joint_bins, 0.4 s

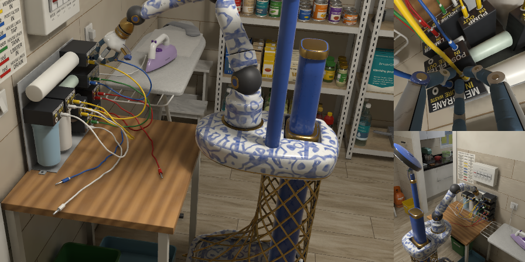R joints 48 27 47 99 149 -25 162, 656 -98 316, 62 0 -79, 68 51 53, 15, tips 0 -15 145, 15 8 146, -13 8 146. Torso joints 583. Base. Camera -39 1747 1075, 14 -87 -48, -98 -18 4

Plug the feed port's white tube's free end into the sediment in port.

161 105 159 144 150 119 110 44 128 129 128 127 127 127 128 128 128 128 128 128 128
